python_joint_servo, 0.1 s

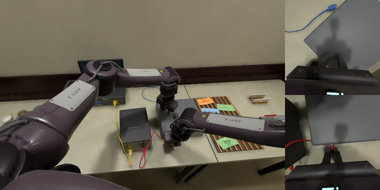R joints 84 10 -121 87 -50 -14 138, 462 5 51, 19 10 -98, 47 -88 0, 11. L joints 82 14 -105 59 -65 -2 120, 600 82 106, 13 -4 -99, -29 -96 0, 30. Torso joints 824. Base. Camera 125 32 735, 63 27 -73, 39 -92 0
right.servo_j([1.461, 0.176, -2.107, 1.521, -0.872, -0.243, 2.410])
right.gripper.move(0.011)
left.servo_j([1.429, 0.238, -1.830, 1.034, -1.128, -0.042, 2.088])
left.gripper.move(0.030)
torso.move(0.824)
base.move(0.000, 0.000, 0.000)

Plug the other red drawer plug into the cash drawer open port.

right.servo_j([1.461, 0.165, -2.101, 1.493, -0.876, -0.227, 2.401])
right.gripper.move(0.000)
left.servo_j([1.408, 0.224, -1.841, 1.004, -1.106, -0.040, 2.076])
torso.move(0.823)
